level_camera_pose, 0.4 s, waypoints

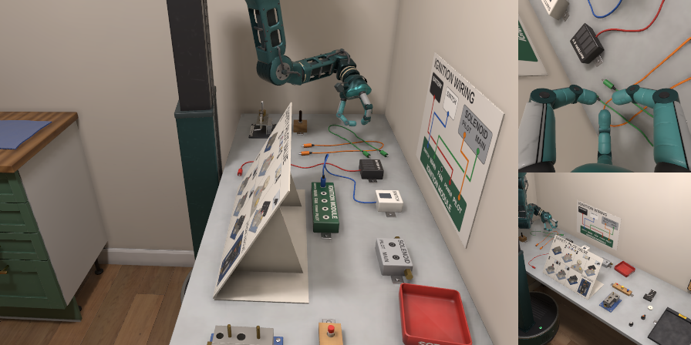R 312 543 1231, 15 85 -51, -28 53 80, 26, tips 0 -21 136, 18 10 136, -19 11 136. Base. Camera 1490, -1 50 87, 100 3 0
R578636558515585449472553580026t500500500i500500500m500500500 B500500500

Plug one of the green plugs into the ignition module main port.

R579644559520582447471557577026i499500500
